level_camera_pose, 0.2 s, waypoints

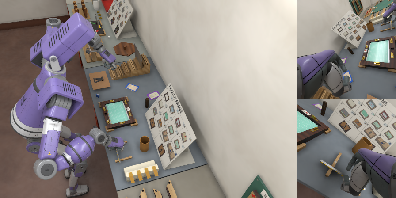R -126 1362 854, -3 100 -1, 95 4 32, 7, tips 17 31 106, 18 63 108, 6 43 74, -10 41 66. L -203 1206 1379, 7 100 -3, -89 8 45, 5, tips 17 -32 106, 18 -61 108, 7 -43 74, -10 -40 66. Base. Camera 1388, 3 73 68, 100 -4 0
R469841463497600499595504532007t500500500i500500500m500500500r500500500 L449801595507600497411508545005t500500500i500500500m500500500r500500500 B500500500

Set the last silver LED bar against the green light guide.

R468844463497600499595503532007t500499500i500499500m500501500 L449802595508600497411508544005
